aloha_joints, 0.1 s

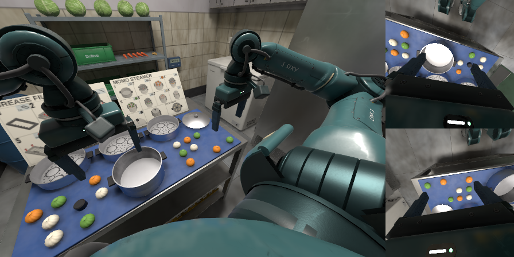R joints 157 88 -133 129 -73 108 -137, 294 -360 268, 0 0 -100, 0 100 0, 110. L joints 108 13 -85 103 -71 95 -88, 352 -19 281, 0 0 -100, 0 100 0, 110. Torso joints 387. Base. Head -38 40. Camera 96 -53 524, 60 -47 -65, -62 -78 0
[1.883, 0.230, -1.483, 1.800, -1.237, 1.653, -1.544, 1.00, 2.745, 1.539, -2.320, 2.249, -1.271, 1.878, -2.398, 1.00, 0.387, 0.000, 0.000, 0.000, -0.671, 0.705]

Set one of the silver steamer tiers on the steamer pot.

[1.883, 0.230, -1.483, 1.800, -1.237, 1.652, -1.544, 1.00, 2.745, 1.539, -2.320, 2.249, -1.271, 1.878, -2.398, 1.00, 0.387, 0.015, -0.027, -0.029, -0.671, 0.705]
